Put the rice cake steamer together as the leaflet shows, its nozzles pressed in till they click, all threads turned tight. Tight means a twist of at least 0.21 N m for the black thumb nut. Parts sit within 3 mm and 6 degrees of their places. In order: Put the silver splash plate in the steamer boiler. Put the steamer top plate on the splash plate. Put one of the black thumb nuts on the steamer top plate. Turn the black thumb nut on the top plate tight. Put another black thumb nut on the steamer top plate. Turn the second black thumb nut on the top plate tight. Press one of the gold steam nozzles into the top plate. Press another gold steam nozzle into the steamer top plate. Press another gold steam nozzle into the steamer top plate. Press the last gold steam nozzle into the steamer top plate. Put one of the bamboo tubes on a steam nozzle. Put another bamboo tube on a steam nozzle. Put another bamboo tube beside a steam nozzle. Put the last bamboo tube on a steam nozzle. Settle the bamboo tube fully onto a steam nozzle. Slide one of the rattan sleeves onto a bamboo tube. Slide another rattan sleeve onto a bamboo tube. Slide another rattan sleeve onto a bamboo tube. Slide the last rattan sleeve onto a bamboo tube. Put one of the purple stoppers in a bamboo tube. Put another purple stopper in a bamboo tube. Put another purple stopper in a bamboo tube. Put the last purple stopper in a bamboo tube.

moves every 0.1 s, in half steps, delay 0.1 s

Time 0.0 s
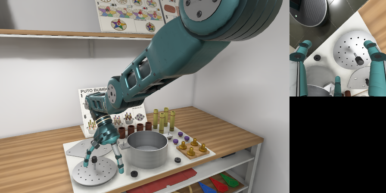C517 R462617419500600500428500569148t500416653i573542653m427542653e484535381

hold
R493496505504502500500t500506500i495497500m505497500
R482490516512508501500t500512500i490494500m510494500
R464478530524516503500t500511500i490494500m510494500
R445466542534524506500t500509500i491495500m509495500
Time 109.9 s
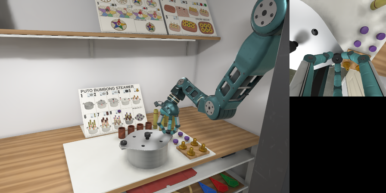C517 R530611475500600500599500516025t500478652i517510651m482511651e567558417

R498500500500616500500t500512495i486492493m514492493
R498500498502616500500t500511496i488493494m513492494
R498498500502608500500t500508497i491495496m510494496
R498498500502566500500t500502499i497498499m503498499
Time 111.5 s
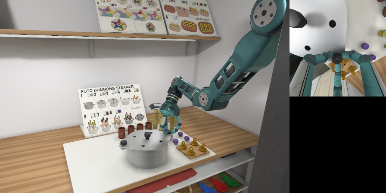C517 R530611475500600500567500574029t500477652i519511652m480511652e563552426

R500500500500594500500t500508497i491495496m511494495
R500498498500612500500
R500498498500614500500t500508497i491495496m512493495
R500500498500616500500t500510496i490494495m513492494
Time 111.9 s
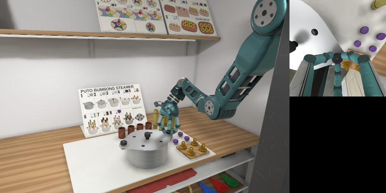C517 R530611475500600499599500516024t500478651i517510650m482510651e566558418

R498500500502616500500i489493494m514492493
R498500498502614500500i490494495m513492493
R498498500502606500500t500508497m512493494
R498498502502566500500t500507497i491495496m511493495
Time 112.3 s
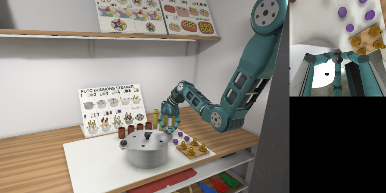C517 R530611475500600499577500436024t500479651i517510650m482510651e568564405

R498498502502524500500i492495496m510494495
Ri492496497
Rt500506498i493496497m509494496
Rt500504499i495497498m507496497
Rt500501499i498499499m502499499
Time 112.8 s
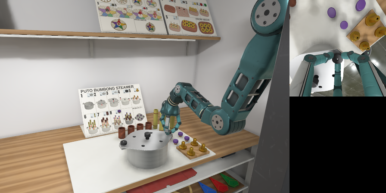C517 R530611475499600500562500422024t500479651i517510651m482511652e568564402

R498500502500490498500t500499500i500500499m499500500
R498500500500450498500i501500500
R500500500500408498500t500498500i501501500m499501500
R500500502500388500500
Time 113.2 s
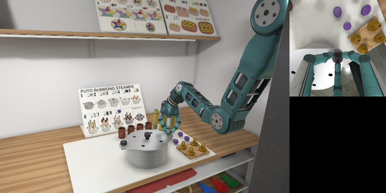C517 R530611475500600500580500440028t500477652i519511651m481511652e568564403

R500502502498384500500m499501500
R500500502498384500500
R500500502500384502500
R500500500500384502500i501500500m499501500
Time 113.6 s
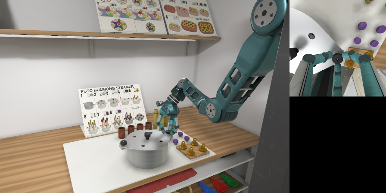C517 R530611475500600500598500522030t500476651i519511651m479512652e567559415

R500498500498392500500t500500501i500500501m501499500
R500498500498436498500t500501500i499499500m503498499
R500500500498486498500t500507497i491495496m511494495
R502502498498546498500t500514494i482490491m519489490
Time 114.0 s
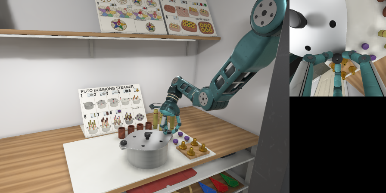C517 R530611475500600500567500574029t500477652i519511652m480511652e563552426

R502500500500592500500
R500498500500612500500t500507497i491495496m511494495
R500498498502616500500t500508497i490494495m512493494
R500498498502616500500t500509496i489494494m514492493
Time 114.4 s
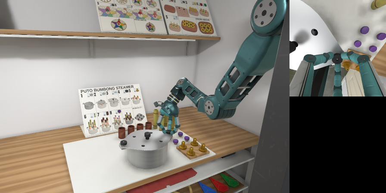C517 R530611475501600499599500516024t500479651i516509650m482510651e566558418

R500498498500614500500t500510496i488493494m515491493
R498500500500614500500m514492493
R498498500502606500500t500507497i491495496m510494495
R498498500504564500500t500502499i497498498m504498498
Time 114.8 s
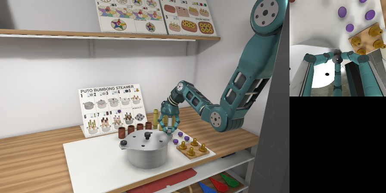C517 R530611475500600499576499436024t500479651i517510651m482510651e568563405

R498500502502514500500t500499500i500500499m499500500
R498500500500454498500t500498500i501500500m499501500
R500500500500408498500t500498500i501500500m499501500
R500500502500388500500
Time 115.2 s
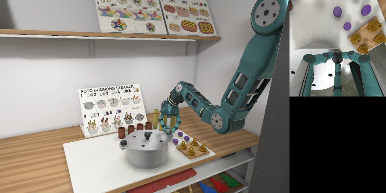C517 R530611475500600500580500440028t500477651i519511651m481511651e568564403

R500500502500386500500
R500500502500384500500
R500500500498384500500
R500500500498384500500t500501500
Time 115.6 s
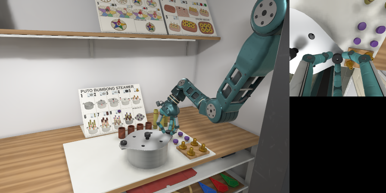C517 R530611475500600501597500522029t500477651i519511651m480512652e567559414

R500498500498392500500t500499502i500500502m501500501
R500498500498436500500t500501500i498499500m503498499
R500500498498486500500t500509497i488493495m514492494
R502500498498546498500t500517492i479488487m522487487
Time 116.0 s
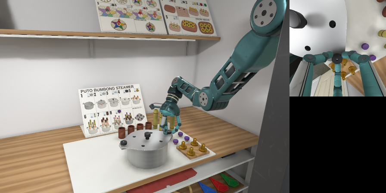C517 R529611475499600500567500574028t500477652i518510652m480512652e563552426

R502500500498592498500t500512495i485491491m517490491
R500498498500612500500t500507497i491495495m511493494
R500498498502616500500
R500498498500614500500i490494495m512493494
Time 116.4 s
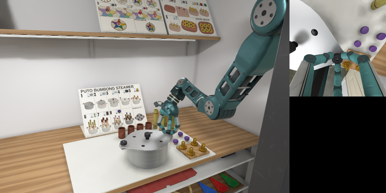C517 R530611475500600500599500516024t500479651i516509651m482511651e566558418

R500498498500614500500
R498500498502616500500
R498498500504608500500
R498498500504566500500i490494495
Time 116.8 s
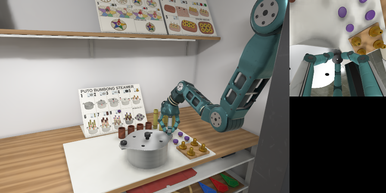C517 R530611475500600499576500435024t500479651i516510651m482511651e568563405

R498498502502522500500m511494495
hold
R498498502500500498500t500506498i491495496
hold
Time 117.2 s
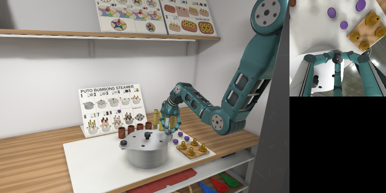C517 R530611475499600500562500422024t500479651i517510651m482511651e568564402

hold
Rt500504498i493496497m508496496
R498498502500490500500t500501499i498499499m503499499
R498500500500450500500t500499500i501500500m499500500
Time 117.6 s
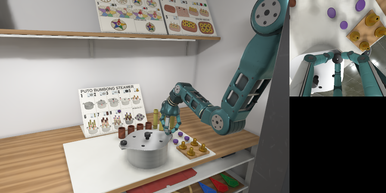C517 R530611475499600500563500422025t500479651i517510651m482511651e568564402

R498500500500406498500t500499500m499501500
R500500502500386498500t500498500i501501500m498501500
R500500502500384500500
R500500502498386502500
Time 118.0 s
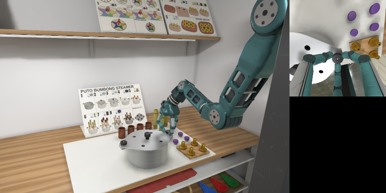C517 R530611475501600500598499479029t500477651i519511652m480512652e568562408

R500500502498384500500
R500500500500384500500t500501500
R500498500498394500500t500500501i500500501m501500501
R500498500498436500500i499499500m502499500
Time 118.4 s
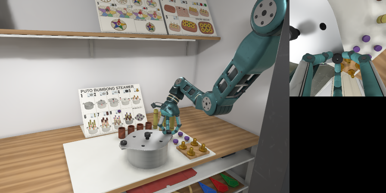C517 R530611475500600501579500561030t500477651i519511652m479512652e565555421

R500500500498486500500t500507498i490494496m510494496
R502500498500546500500t500515493i480489489m520488489
R502500500500592500500
R500498498500612500500t500508497i489493495m512493494
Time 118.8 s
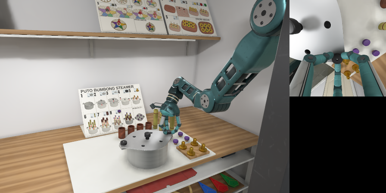C517 R530611475500600500583500556024t500479651i516509651m482510651e564553424

R500498498500616500500
R500498498500616500500t500508497i488493494m512493494
R500498500502618500500i488493494
R498500498502616500500t500507497i490494495m510494495
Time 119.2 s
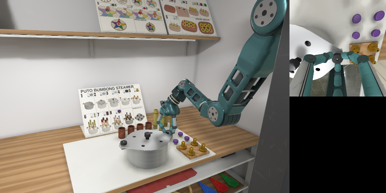C517 R530611475500600499596499474024t500478651i517510651m482510651e568561411

R498498500502608500500t500505498i493496497m508496497
R498498500502566500500t500502499i497498499m503498499
R498498502502514500500t500499500i501500500m499500500
R498500500502454498500t500499500
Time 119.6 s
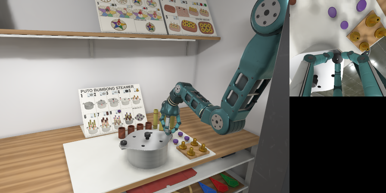C517 R530611475499600499564500423026t500478651i517510652m481511652e568564403

R498500500500410498500t500498500i501501499m499501499
R500500502500390500500t500498500
R500500502500384502500
R500500502500384502500t500500499m499501500
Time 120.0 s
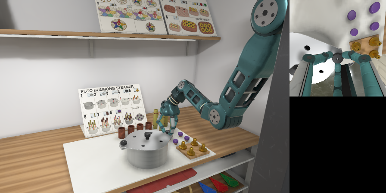C517 R530611475501600500598499479029t500476651i519511651m480511651e568562408

R500498502500384500500t500501500
R500498502500384500500
R500500500498394500500t500499501i500500501m500500501
R500500500498436500500
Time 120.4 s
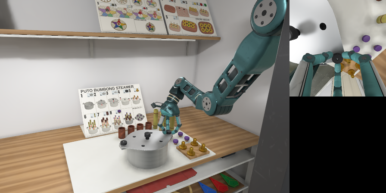C517 R530611475500600501579500561030t500476651i519511651m479512651e565555421

R500500500498486500500t500507497i491495496m510494496
R502500500498546498500t500500501i501500500m500500501
R502500500500592498500t500506498i492495496m508495496
R500498498502612500500t500512495i484491492m517490491
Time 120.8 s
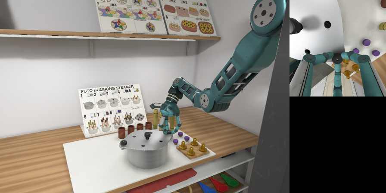C517 R530611476501600499583500556027t500477652i518510651m481511652e564553424

R500500498502616502500t500517492i480489489m521488488
R500498500500616500500t500514493i483490490m518490490
R498498500500614500500t500512495i485491492m515491492
R498498500502616500500t500511495i486492493m514492493
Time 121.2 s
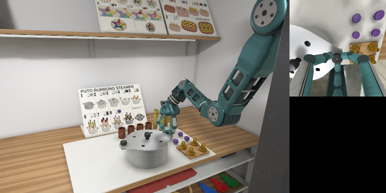C517 R530611475501600498596499473024t500479651i516509650m482510651e568561411

R498498500504608500500t500510496i487492494m513492493
R496498502504566500500i487493494
R496498502502524500500t500509496i488493494m512493494
hold
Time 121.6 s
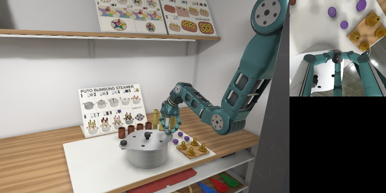C517 R530611475499600499563500422024t500479651i517510651m482510651e568564402

Rt500508496i489493494m511494494
R498498502502498498500t500506497i492495496m508495496
Rt500502499i497498499m503498499
R496498504500488500500t500499500i501500500m499500500
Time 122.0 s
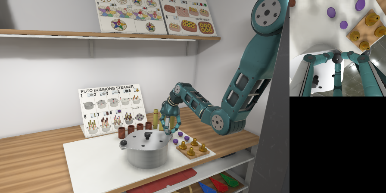C517 R530611475500600500562500422025t500478651i517510651m482510651e568564402

R496500504500448500500t500499500i501501500
R498500504500408498500t500498500i501501500m499501500
R500500504500388500500
R500500502500382500500t500499500
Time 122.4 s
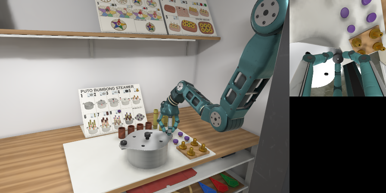C517 R529611475501600500591499458029t500477651i520511652m480511652e568563406

R500500502500384500500t500501500
R500498502498384500500t500501500m500500499
R500498502498382502500
R500498500498390502500t500499502i500500501m499501501
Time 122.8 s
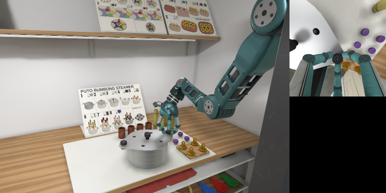C517 R529611475501600500591499542030t500477651i520511652m479512651e566557418

R500500500498434500500t500499501i498499500m502499500
R500500500498486500500t500507497i489494495m511494496
R502500498500546500500t500516493i479488489m522488489
R502498500500592500500t500516492i480489488m522487488
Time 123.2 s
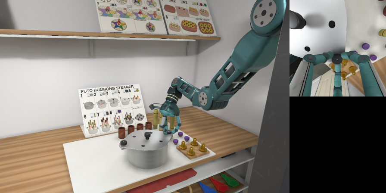C517 R529611476500600500572500570025t500478651i516509651m480511652e563552426

R500498498500612500500t500509497i490494495m514492494
R498498498500614500500
R498498498500614500500
R498498498500614500500t500509496i489494494m514492493
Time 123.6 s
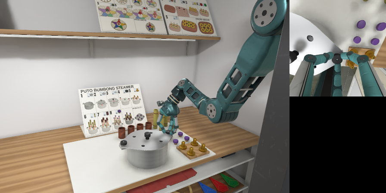C517 R530611476500600499600500495024t500479651i516509651m481511652e567560414

R498498498502616500500t500507497i491495495m512493494
R496498500502606500500t500505498i494496497m508495496
R494498499502566500500t500502499i498499499m503498499
R496498502502514498500t500499500i499500500m499500500
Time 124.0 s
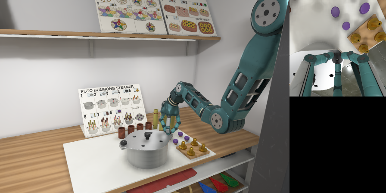C517 R530611475499600499566500425024t500479651i517510651m481511652e568564404

R496500502502454498500t500498500i500500499m499501500
R498500502500408498500t500498500i500500499m498501500
R498500502500388500500t500498500i500500499m498501500
R500500502500384502500
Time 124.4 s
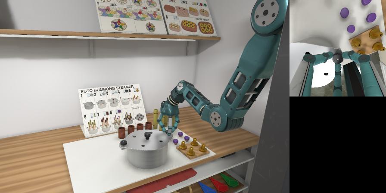C517 R530611475501600500591499458029t500477651i519511651m479512652e568563406

R500500502500382500500
R500500502500384500500
R500500500498384500500i501500500
R500498500498392500500t500500501i501500501m502499500
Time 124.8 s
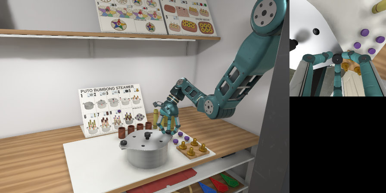C517 R529611476500600501590500543030t500476651i519511651m478513652e566557418

R500498500498434500500t500501500i499500500m503498499
R500500500498488500500t500507498i491495497m511494496
R500500500500546500500t500499500i501501501m501500500
R500498500500592500500t500505499i495497498m508496497
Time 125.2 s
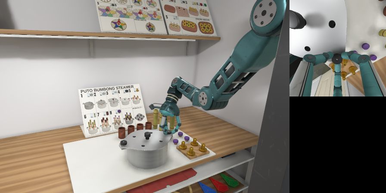C517 R529611476500600500572500570026t500478651i516509650m480511652e563552426

R500498498500612500500t500509497i491495496m513493494
R500500498500616500500t500511496i488493494m514492493
R498500498500616500500m514492493
R498500498502614500500t500509496i490494495m513492494
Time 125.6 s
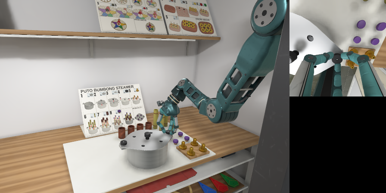C517 R530611476500600499600500494024t500479651i516509651m481511652e567560414

R498500498502616500500t500507497i492495496m511494495
R496500500502608500500t500506498i494496497m510494496
R494500499502566500500t500505498i494497497m509495496
Rt500504498i495497497m508495496
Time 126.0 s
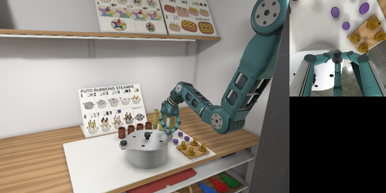C517 R530611475499600499566500425025t500479651i517510651m481511652e568564404

R496500502i495497498m507496497
hold
R498500500500500500500i493496497m508496496
hold
Rt500505498
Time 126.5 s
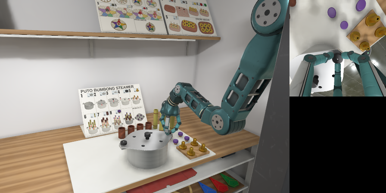C517 R530611475499600500562500422025t500479651i517510651m481511652e568564402

hold
Rt500504498i494497497m507497497
R496500502500498498500t500502499i498499499m503499499
R494500501500494498500t500499500i501500500m499500500
R496500502500458498500
R498500502500414498500t500498500i501501500m498501500
